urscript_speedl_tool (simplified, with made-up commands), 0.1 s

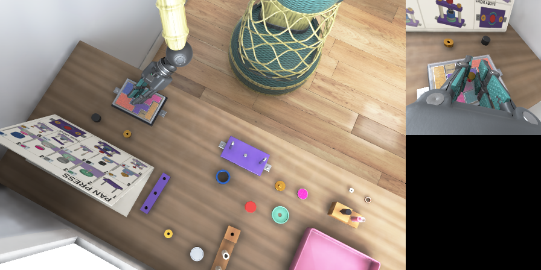R -232 1076 383, -68 58 -44, -54 -1 84, 17. Camera 1933, 0 98 22, 100 0 0

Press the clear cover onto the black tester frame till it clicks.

speedl(in_tool([-0.018, 0.001, 0.013, 0.00, 0.00, 0.00]), a=5)
rq_move(234)
